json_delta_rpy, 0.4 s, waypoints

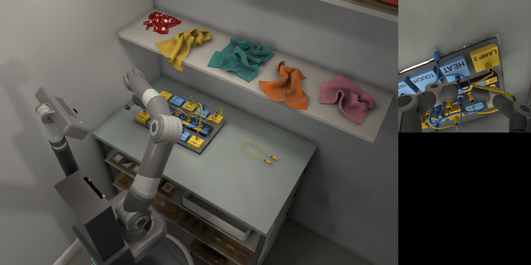R 467 415 122, 27 10 -96, 14 98 14, 20, tips 0 -23 158, 30 124 157, 0 20 160, -30 124 157. Base. Camera -233 -691 1381, 46 48 -74, 73 -69 0

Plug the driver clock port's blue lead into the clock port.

{"arm": {"position": {"x": -34.4, "y": -36.3, "z": -52.0}, "rotation": {"roll": 3.3, "pitch": 8.4, "yaw": 5.9}, "thumb": {"thumb_x": 0.0, "thumb_y": -0.5, "thumb_z": 0.0}, "index": {"index_x": 0.0, "index_y": 0.1, "index_z": -0.1}, "middle": {"middle_x": 0.0, "middle_y": 0.2, "middle_z": -0.1}, "ring": {"ring_x": 0.0, "ring_y": -0.1, "ring_z": 0.1}}}
